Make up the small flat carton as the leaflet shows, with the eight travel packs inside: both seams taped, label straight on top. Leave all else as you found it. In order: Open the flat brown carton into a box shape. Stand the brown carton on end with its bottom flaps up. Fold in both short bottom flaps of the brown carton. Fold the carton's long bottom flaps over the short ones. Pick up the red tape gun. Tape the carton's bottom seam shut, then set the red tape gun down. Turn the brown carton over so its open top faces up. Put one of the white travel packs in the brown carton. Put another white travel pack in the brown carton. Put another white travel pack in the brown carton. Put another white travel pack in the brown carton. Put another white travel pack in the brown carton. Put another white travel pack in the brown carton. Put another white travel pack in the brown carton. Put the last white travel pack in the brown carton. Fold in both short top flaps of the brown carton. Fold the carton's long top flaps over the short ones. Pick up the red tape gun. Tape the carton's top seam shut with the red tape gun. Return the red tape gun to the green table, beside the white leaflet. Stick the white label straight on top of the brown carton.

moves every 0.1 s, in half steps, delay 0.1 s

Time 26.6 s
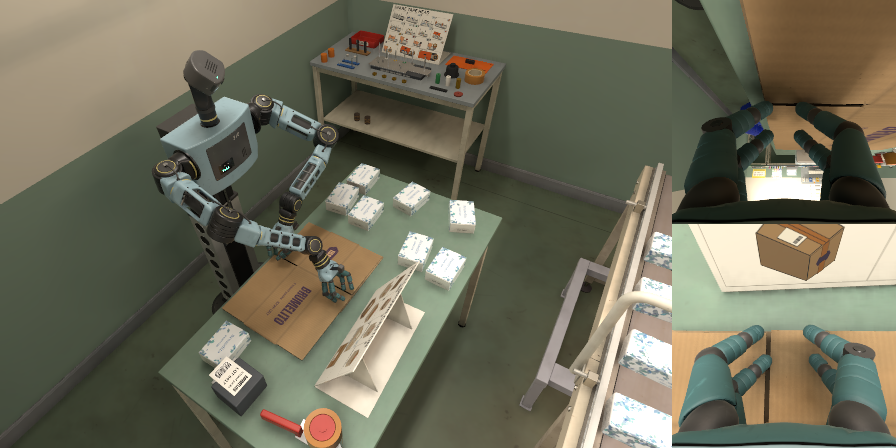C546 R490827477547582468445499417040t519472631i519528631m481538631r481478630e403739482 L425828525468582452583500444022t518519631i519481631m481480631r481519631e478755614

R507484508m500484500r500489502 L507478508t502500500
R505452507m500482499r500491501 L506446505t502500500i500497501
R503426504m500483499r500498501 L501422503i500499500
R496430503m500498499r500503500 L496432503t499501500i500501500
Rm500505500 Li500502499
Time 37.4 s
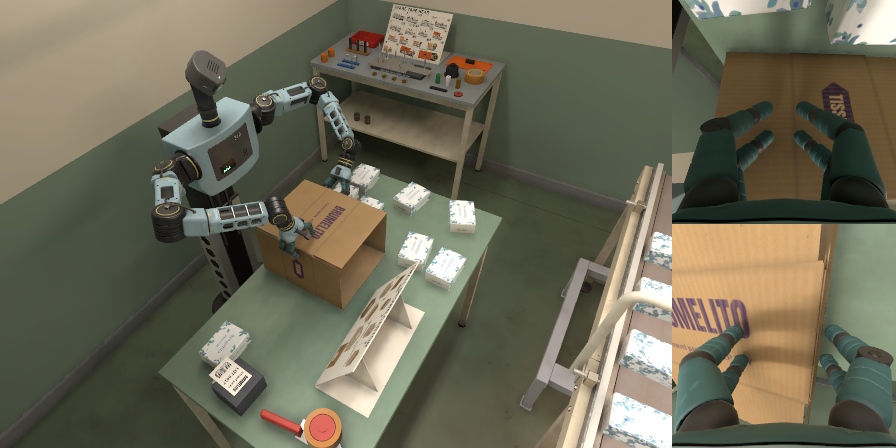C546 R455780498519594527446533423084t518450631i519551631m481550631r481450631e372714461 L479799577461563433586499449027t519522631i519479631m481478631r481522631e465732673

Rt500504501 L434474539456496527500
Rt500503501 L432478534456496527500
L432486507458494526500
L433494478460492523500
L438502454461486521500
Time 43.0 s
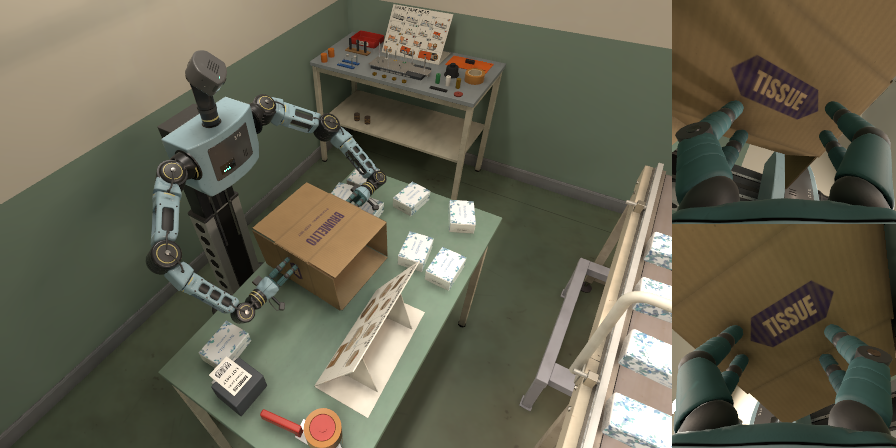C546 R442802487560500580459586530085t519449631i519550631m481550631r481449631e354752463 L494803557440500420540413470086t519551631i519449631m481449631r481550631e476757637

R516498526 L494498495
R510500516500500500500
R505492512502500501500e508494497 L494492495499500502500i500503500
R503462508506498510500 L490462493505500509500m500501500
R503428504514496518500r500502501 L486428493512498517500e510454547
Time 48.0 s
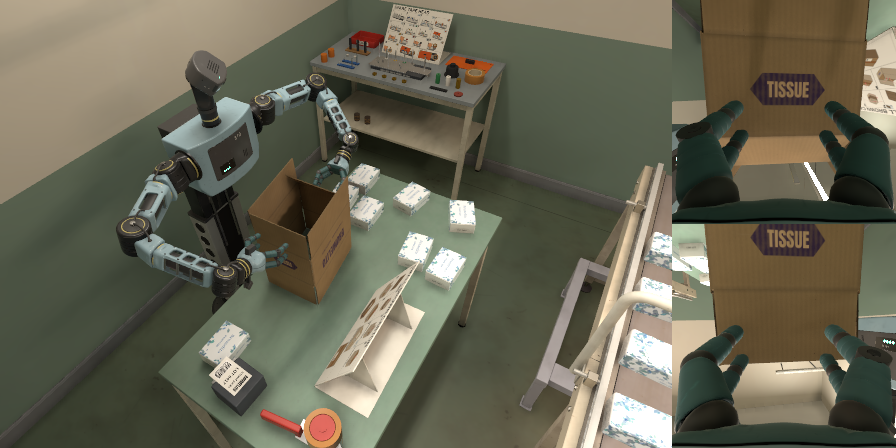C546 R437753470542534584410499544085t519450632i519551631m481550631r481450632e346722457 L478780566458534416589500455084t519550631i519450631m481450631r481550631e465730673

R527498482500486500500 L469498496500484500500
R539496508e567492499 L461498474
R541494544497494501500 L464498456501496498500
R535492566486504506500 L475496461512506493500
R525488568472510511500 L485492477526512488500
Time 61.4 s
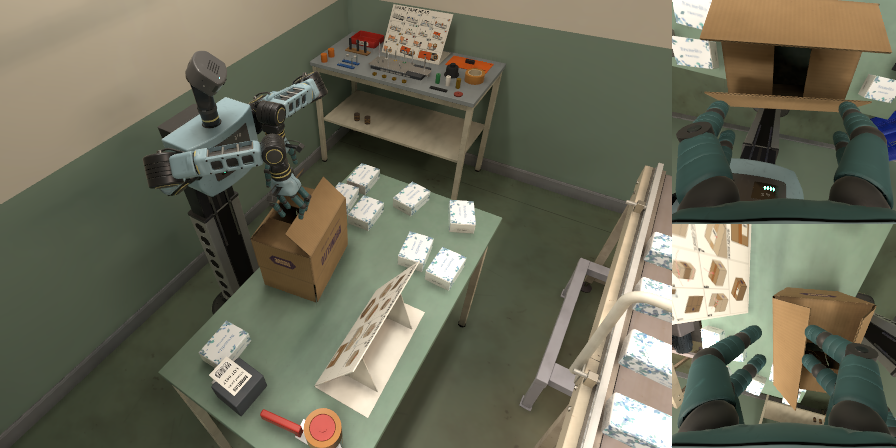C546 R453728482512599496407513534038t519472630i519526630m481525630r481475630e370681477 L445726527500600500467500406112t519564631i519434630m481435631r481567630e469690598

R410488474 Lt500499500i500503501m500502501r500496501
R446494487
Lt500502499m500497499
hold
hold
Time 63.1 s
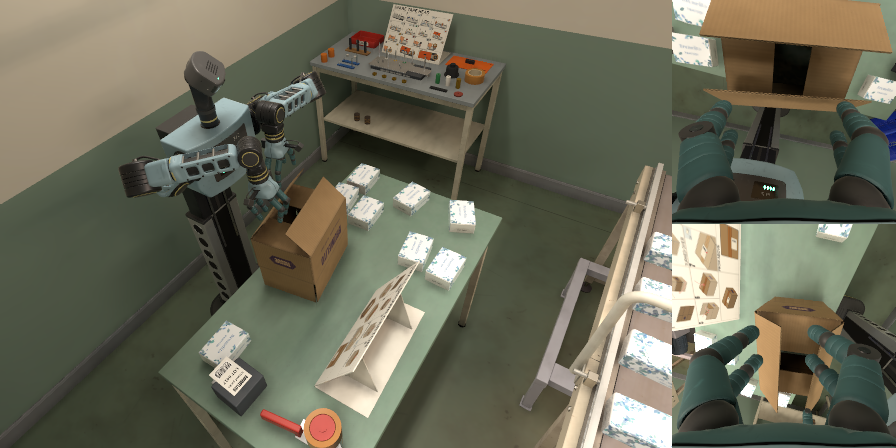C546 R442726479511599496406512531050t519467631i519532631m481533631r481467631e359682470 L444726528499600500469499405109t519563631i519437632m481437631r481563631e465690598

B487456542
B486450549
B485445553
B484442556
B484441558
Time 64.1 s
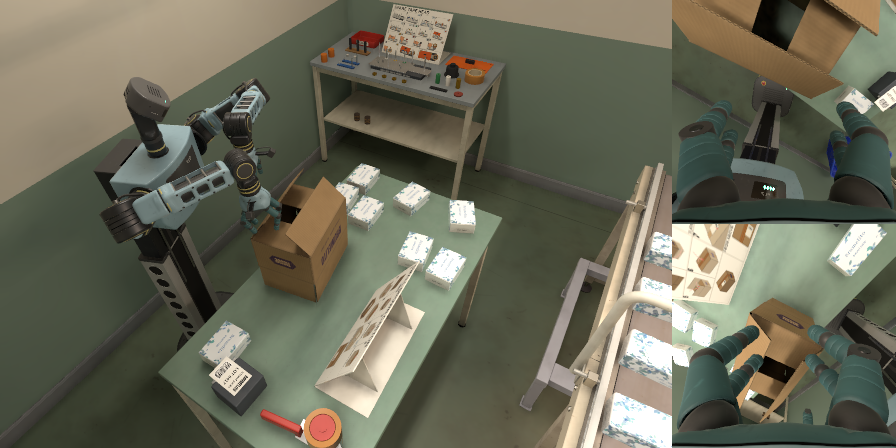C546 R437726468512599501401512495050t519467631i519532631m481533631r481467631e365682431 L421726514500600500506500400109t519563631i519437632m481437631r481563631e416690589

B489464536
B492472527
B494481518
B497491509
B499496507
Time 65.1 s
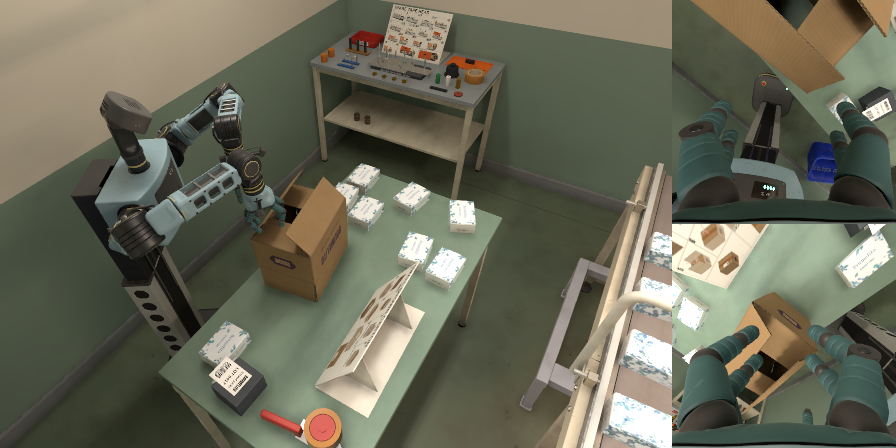C546 R440726471511599503404512474050t519467631i519533631m481533631r481467631e376682419 L415726513500600499527500404109t519563631i519437632m481437631r481563631e394690584

B492475571
B492474573
B492474573
B492475569
B493477562
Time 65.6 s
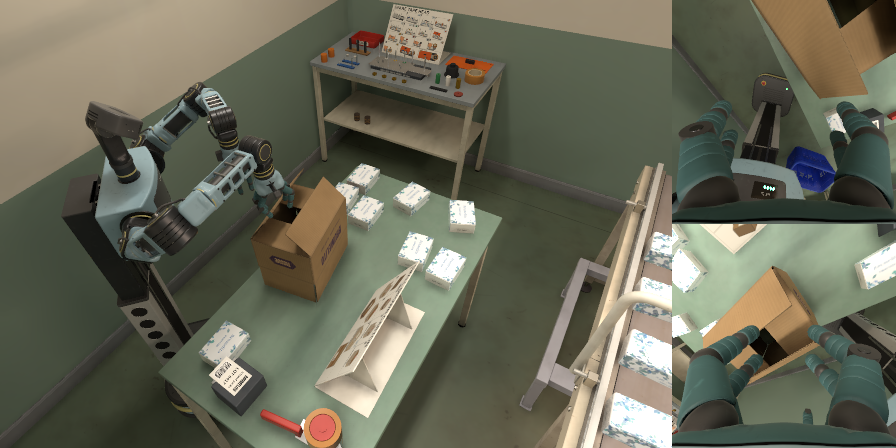C546 R445726491510599506416512448050t519467631i519533631m481533631r481467631e400682425 L409726524500600500553500415109t519563631i519437632m481437631r481563631e366690587

B494481553
B495486541
B496491526
B498496511
hold
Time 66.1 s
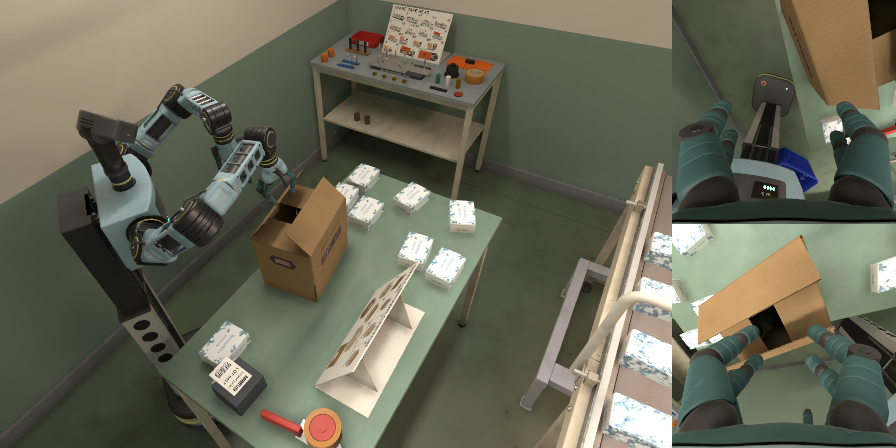C546 R445726502509599508424512436050t519467631i519533631m481533631r481467631e409682429 L404726529500600500565500424109t519563631i519437632m481437631r481563631e355690586

hold
hold
hold
R500510455505492503500
R505522411512484503500e503562408
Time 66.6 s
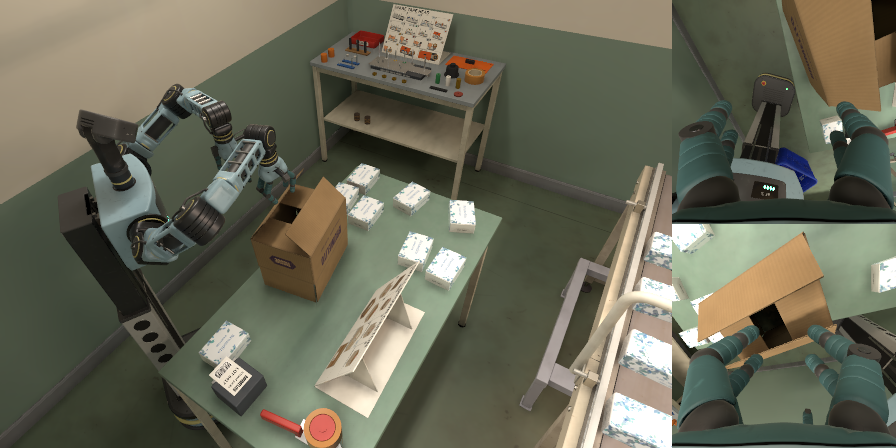C546 R445726503509599508425512435050t519467631i519533631m481533631r481467631e409682429 L404726530500600500566500425109t519563631i519437632m481437631r481563631e355690585

R510534376515478505500e496590376
R511538359517476506500e485604370
R512540352517476506500e470606379
R510540356515476505500e463610393
R505542358513476504500e460616409
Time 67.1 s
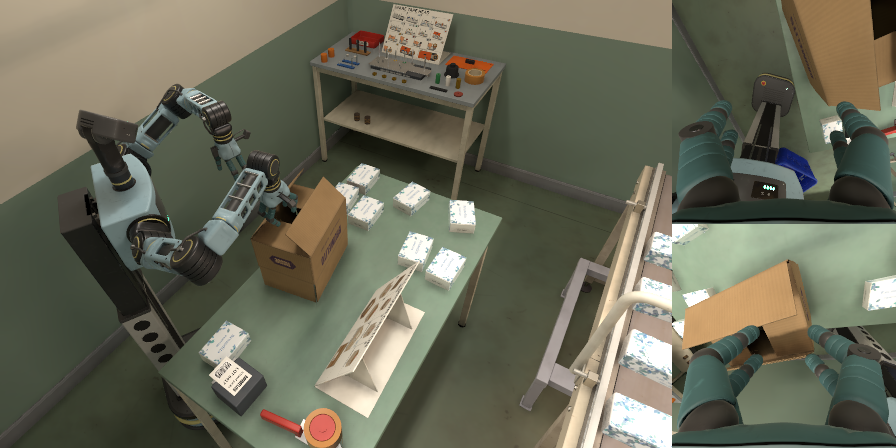C546 R448733478504598520434518427050t519467631i519533631m481533631r481467631e406702403 L404726529500600500566500425109t519563631i519437632m481437631r481563631e355690585

R500542360512478503500
R493544359507480504500
R487548358504482502500
R486552360502484501500
R487558362497488501500
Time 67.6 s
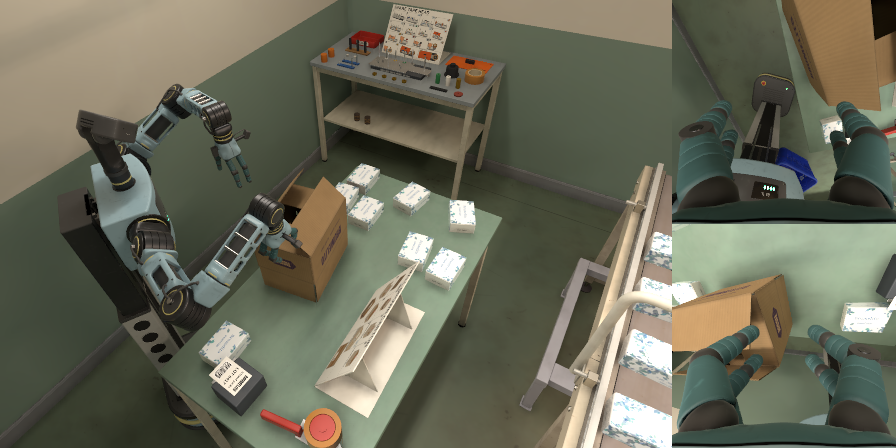C546 R448741451499596528445523420050t519467631i519533631m481533631r481467631e396724389 L404726529500600500566500425109t519563631i519437632m481437631r481563631e355690586

R493564368493490501500
R498570372489492504500e450550480
R503576375488492503500e452526481
R506578374487492505500e453508482
R507578372488494503500e455498483
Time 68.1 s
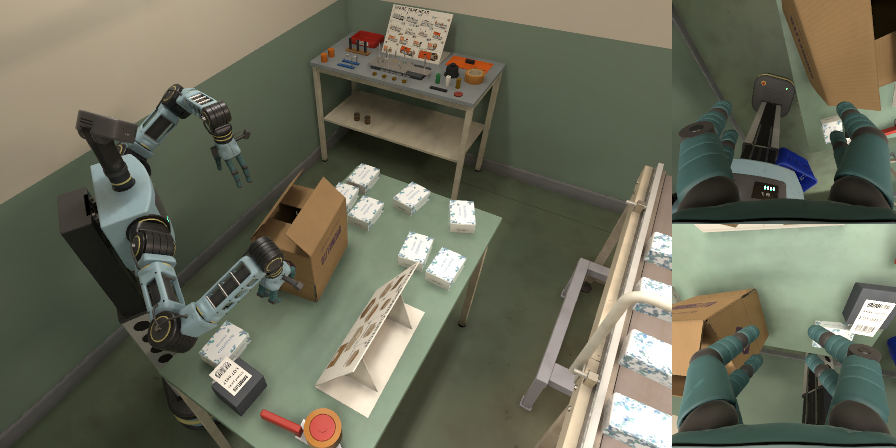C546 R448753428496596526450521416050t519467631i519533631m481533631r481467631e387734385 L404726529500600500566500425109t519563631i519437632m481437631r481563631e355690586

R508576370486494502500e462496486
R508576370486494502500
R507576372486494502500
R509576373486494502500
R509578373486494502500
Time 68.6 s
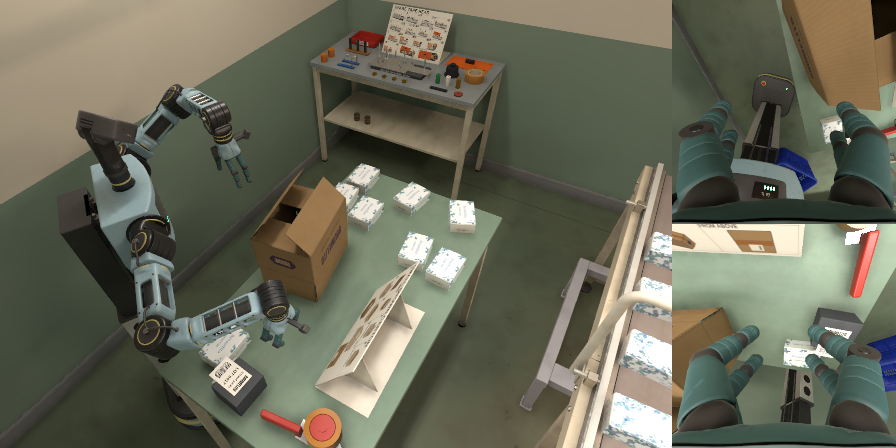C546 R450770400492598518453513413050t519467631i519533631m481533631r481467631e380734383 L404726529500600500566500425109t519563631i519437632m481437631r481563631e355690586

R509578373486492502500
R509578373486492502500e520492505
R508576375486492502500e527492509
R507578377487494500500e537490511
R501584389488494501500e535490515
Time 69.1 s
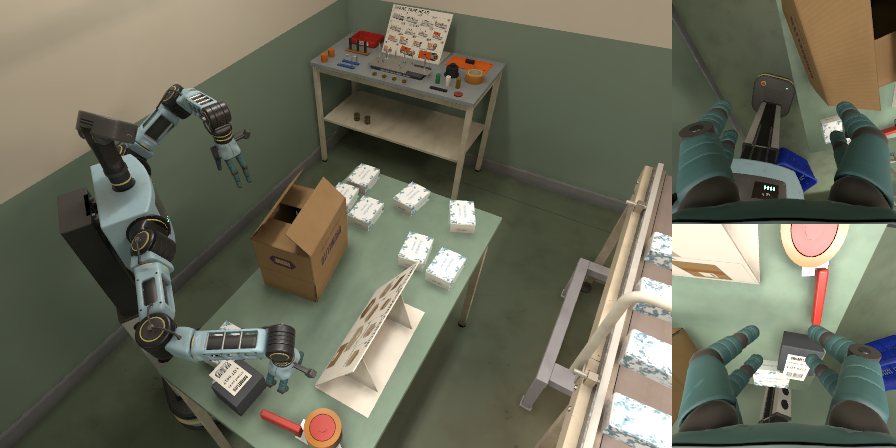C546 R452786375489599511457505410050t519467631i519533631m481533631r481467631e383733384 L404726529500600500566500425109t519563631i519437632m481437631r481563631e355690586

R493592410488496501500
R481606444
R473610473492498498500
R475584492
R481550497
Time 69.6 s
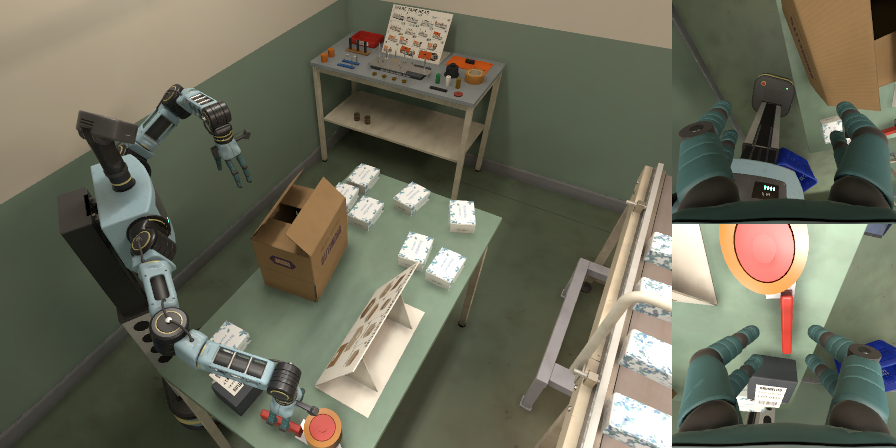C546 R450806362488599506459500409050t519467631i519533631m481533631r481467631e387732385 L404726529500600500566500425109t519563631i519437632m481437631r481563631e355690586

hold
hold
hold
hold
R496496503
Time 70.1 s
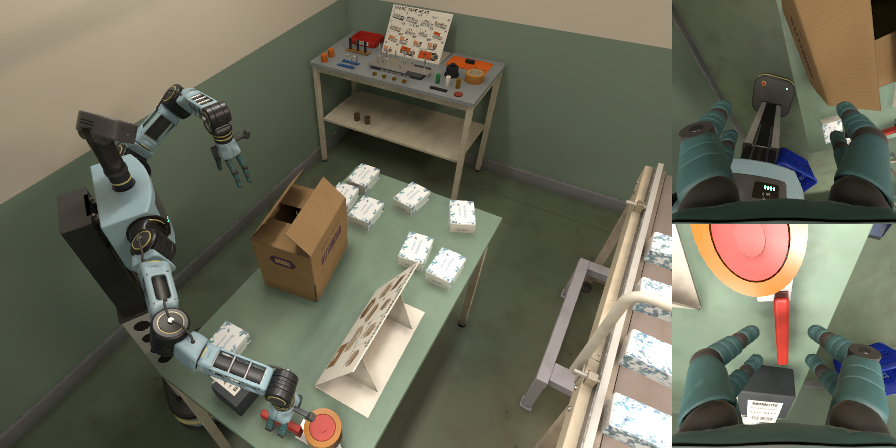C546 R449811361489599505459500409050t519467631i519533631m481533631r481467631e387732385 L404726529500600500566500425109t519563631i519437632m481437631r481563631e355690586

hold
R498514504t500503500i500495500m500495500r500505500
R503544504t500515497i500478495m500478495r500522495
R504568502t500506499i500492499m500492499r500508499
R504576497t500518495i500475492m500475492r500526492
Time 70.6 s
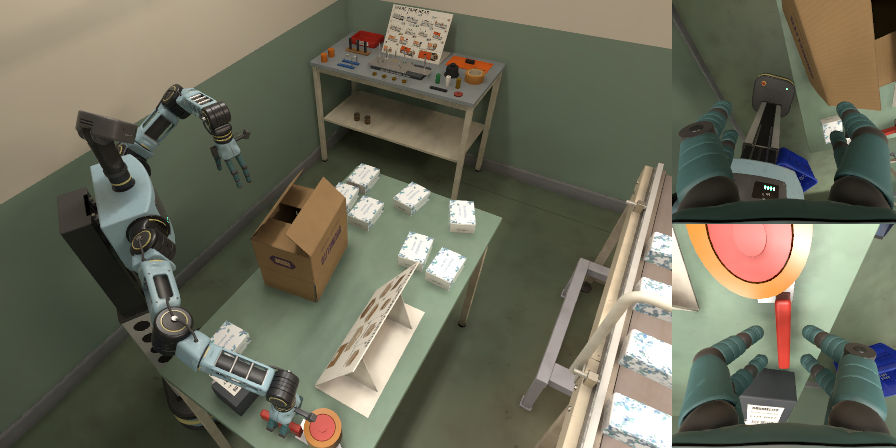C546 R449816362488599505460500409028t519476629i519520629m481520629r481480629e391731387 L404726529500600500566500425109t519563631i519437632m481437631r481563631e355690586

R502570496t500495501i500509502m500509502r500491502
R500556496t500493502e553512537
R498540499i500517504e534520526
R496526500
Ri500503501
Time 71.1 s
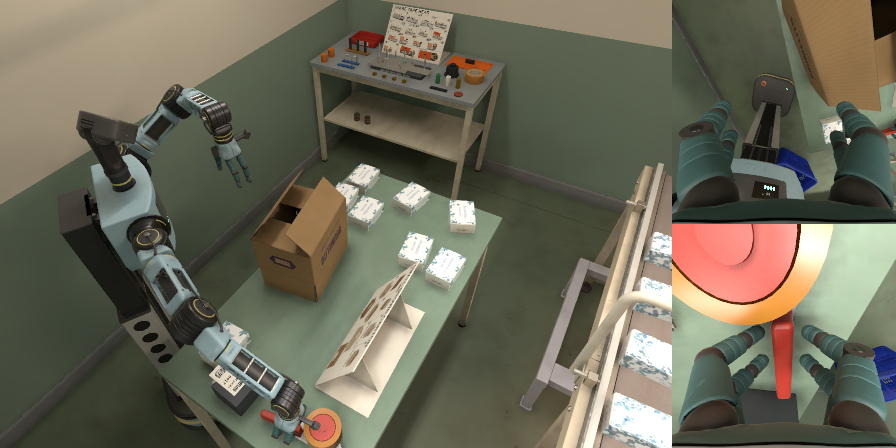C546 R450827361488599505459500409040t519472631i519527631m481527631r481473631e400732392 L404726529500600500566500425109t519563631i519437632m481437631r481563631e355690586

hold
R496498503
hold
Rt500505500i500495500m500496500r500505500
hold
Rt500505500i500494500m500496500
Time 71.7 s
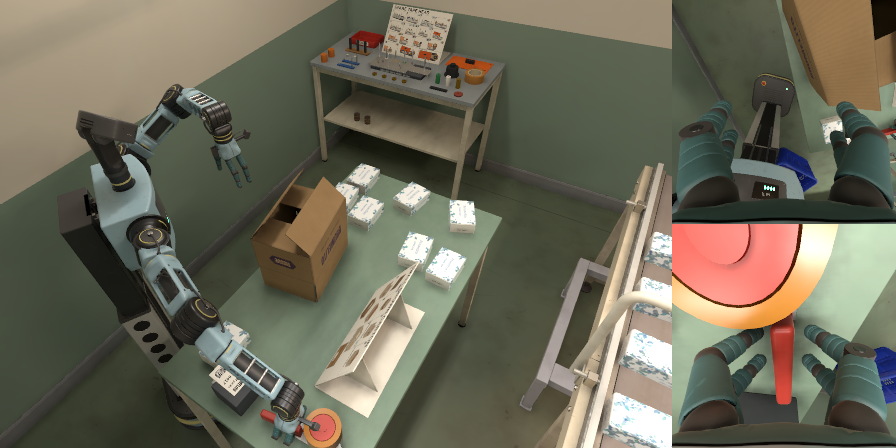C546 R450828361489599505459500409040t519472631i519528631m481528631r481472631e400733393 L404726529500600500566500425109t519563631i519437632m481437631r481563631e355690586

Rt500505500i500494500m500496500r500505500
Rt500505500i500494500m500496500r500505500
Rt500505500i500494500m500496500
Rt500505500i500494500m500496500r500505500
Rt500499500i500494500m500496500r500504500
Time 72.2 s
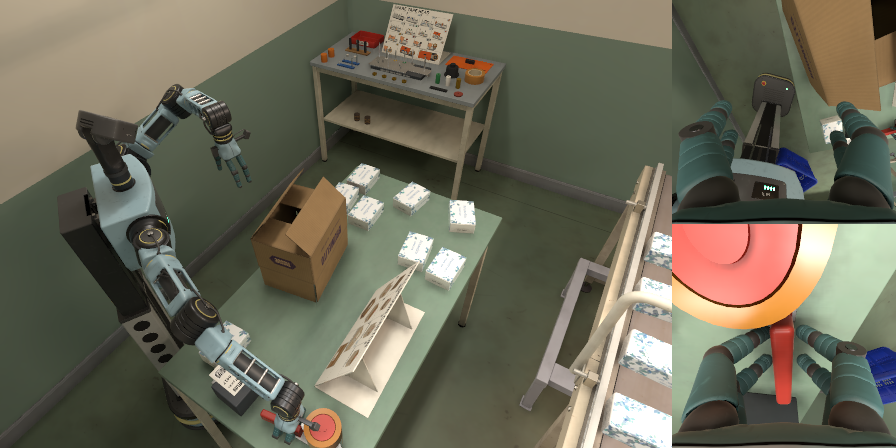C546 R450828361489599505459500409022t519481631i519519631m481522631r481480631e400733393 L404726529500600500566500425109t519563631i519437632m481437631r481563631e355690586

Rt500499500i500494500m500496500r500504500
Ri500500499m500496500r500499500
Ri500500499m500496500
Rm500496500
Rt500506498i500489497m500492498r500510497
Rt500519492i500471486m500474487r500529487
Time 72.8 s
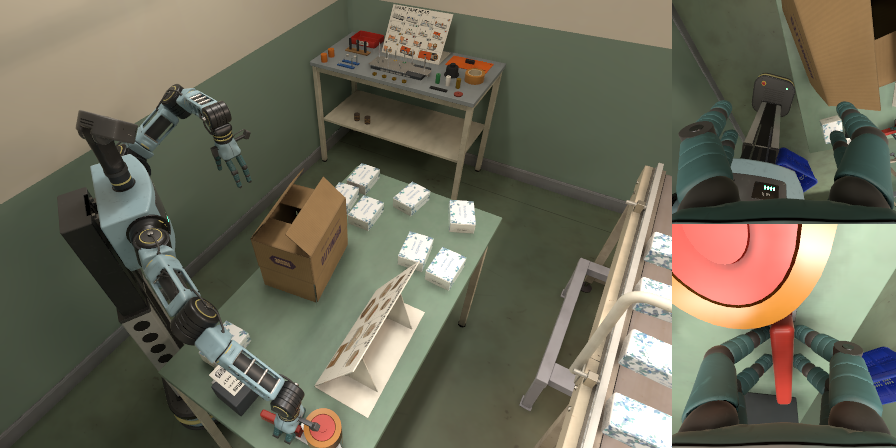C546 R450828361489599505459500409020t519481631i519516631m481516631r481481631e400733393 L404726529500600500566500425109t519563631i519437632m481437631r481563631e355690586

Rt500530484i500458471m500460472r500542472
Rt500531482i500456465m500457467r500545467
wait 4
R496488503
R496474503
R500454500
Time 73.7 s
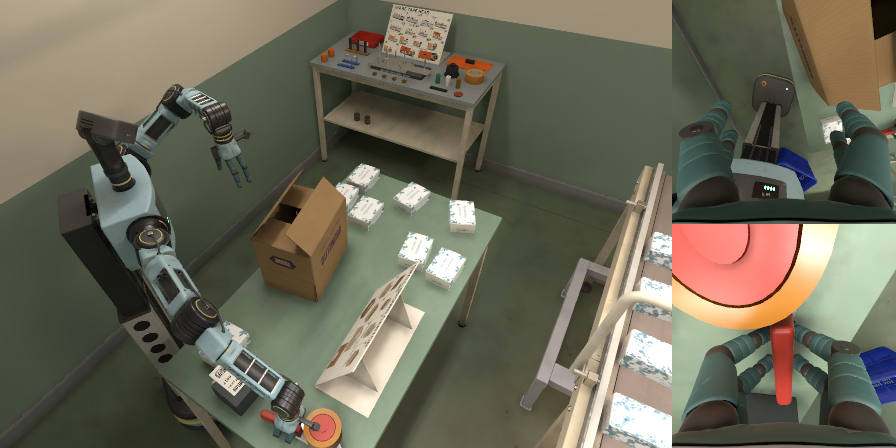C546 R450828361488599505459500409015t519483630i519514631m481514630r481483630e400732392 L404726529500600500566500425109t519563631i519437632m481437631r481563631e355690586

R505434498
R512420495
R514410494501502498500
R512414495502510496500
R508424497502524496500
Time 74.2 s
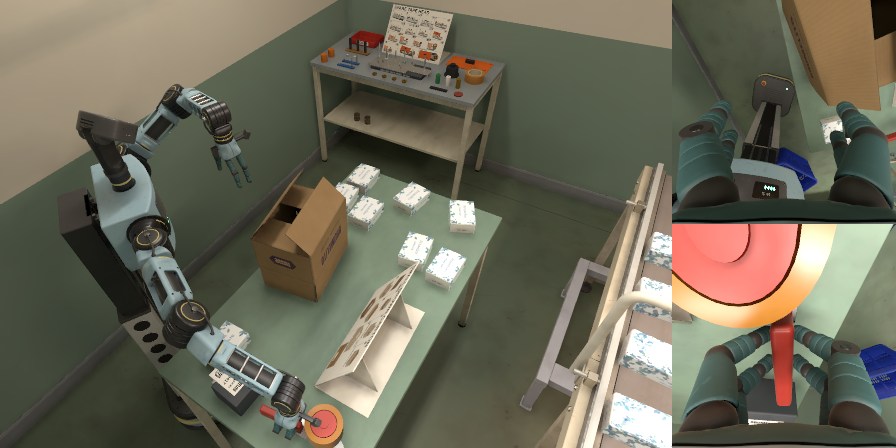C546 R452817360488599505459500409015t519483630i519514631m481514630r481483630e396730389 L404726529500600500566500425109t519563631i519437632m481437631r481563631e355690586

R504436497503538495500
R499444497505546494500
R498448499505548494500
R496452500505550494500
R496452503505550494500
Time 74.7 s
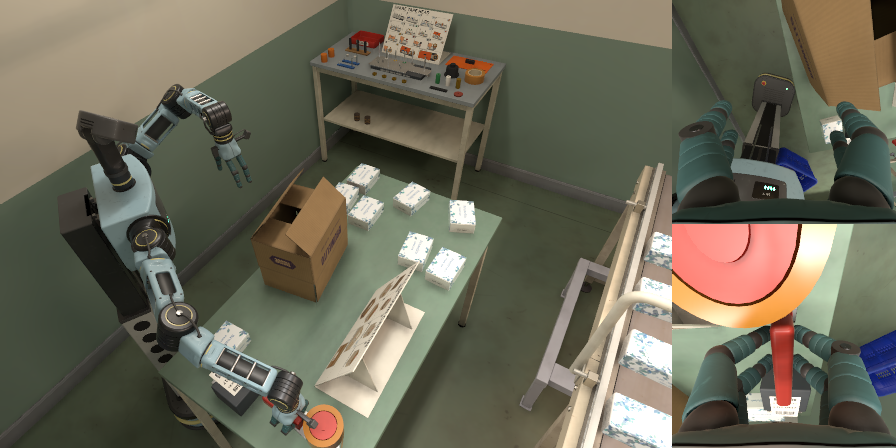C546 R453804360492599511437503422015t519483630i519514631m481514630r481483630e390729386 L404726529500600500566500425109t519563631i519437632m481437631r481563631e355690586

R495452502505550494500e475490488 Le502500496
R496452500505550494500
R496454500505548494500
R496452500505550494500
R495452502505548494500
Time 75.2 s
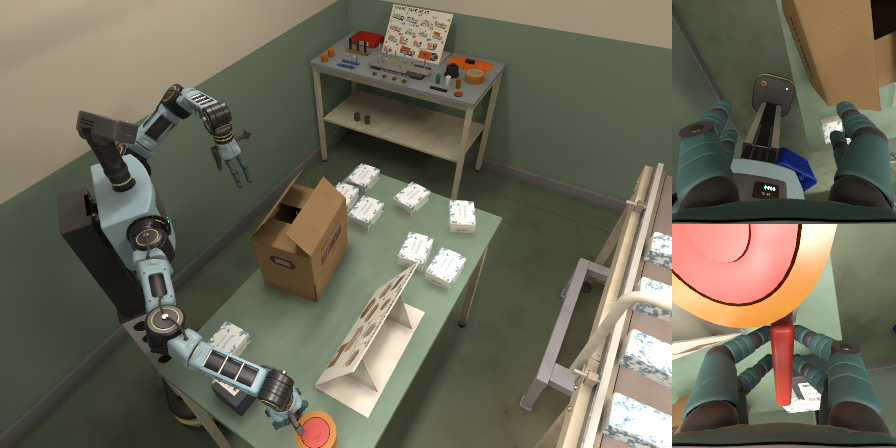C546 R453795360500599516415508448015t519483630i519514631m481514630r481483630e384727384 L404726529500600500566500425109t519563631i519437632m481437631r481563631e355690586

R495452502505550494500
R495452502505550494500
R497460501503542495500
R496472500
hold
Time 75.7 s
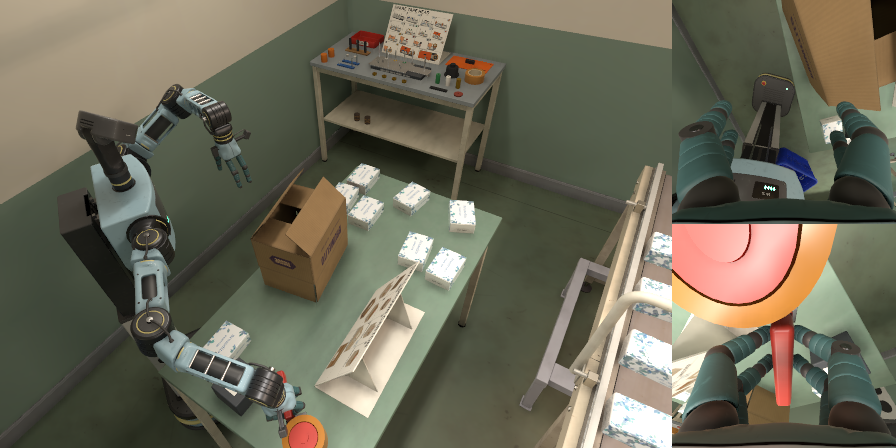C546 R453788360508598519404512477015t519483630i519514631m481514630r481483630e379726382 L404726529500600500566500425109t519563631i519437632m481437631r481563631e355690586

hold
hold
hold
R497496501498500499500
hold
Rt500529484i500456464
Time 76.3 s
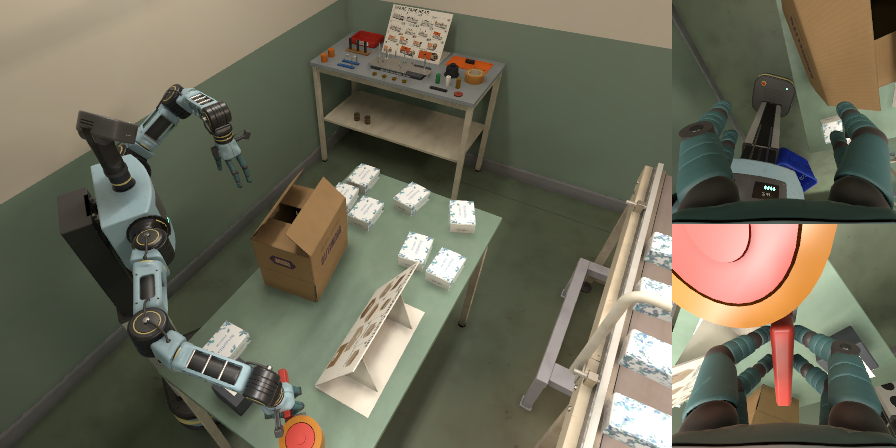C546 R453786360509598519402512482015t519483630i519514631m481514630r481483630e379726382 L404726529500600500566500425109t519563631i519437632m481437631r481563631e355690586

hold
B500501499
R495494502 B501505494
B502511487
R494492504 B503518479
B504524473
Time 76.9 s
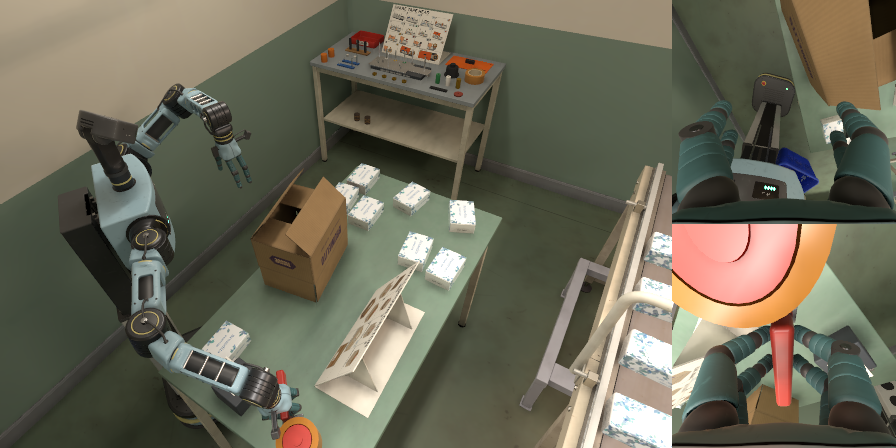C546 R451787359509598519402512483015t519483630i519514631m481514630r481483630e376726383 L405726529500600500564500423109t519563631i519437632m481437631r481563631e356690587

B506529466
R496494505496500498500 B507534459
B508540453
B509545448
B510549442
